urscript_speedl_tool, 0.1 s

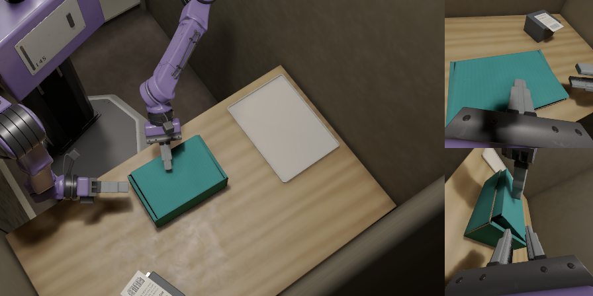R -217 1403 404, 97 23 7, 24 -93 -29, 27. L -100 1404 472, 12 64 -76, -99 0 -15, 0. Base. Camera 1527, 3 94 35, 100 -4 0

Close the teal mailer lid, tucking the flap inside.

speedl(in_tool([0.000, 0.000, 0.000, 0.00, 0.00, 0.00]), a=5) # right
rq_move(182) # right
speedl(in_tool([-0.042, 0.002, 0.020, 0.00, 0.00, 0.00]), a=5) # left
rq_move(255) # left
set_base([0.000, 0.000, 0.00])
